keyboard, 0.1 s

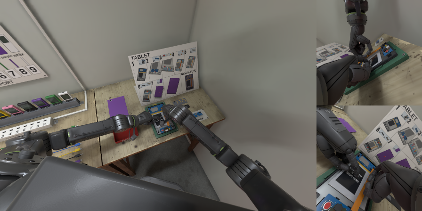R 42 614 362, -2 100 4, -36 -5 93, 0, tips 14 31 90, 15 47 92, 6 38 54, -8 36 48, -18 35 44. L -40 639 334, 30 93 19, -78 36 -52, 0, tips 27 -66 79, 24 -92 102, 5 -34 53, -8 -31 49, -19 -31 46. Base. Head 13 54. Camera 642, 0 81 58, 100 0 0

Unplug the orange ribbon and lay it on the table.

R> d8 r3 w4 thumb 0 -2 1 index 0 1 1
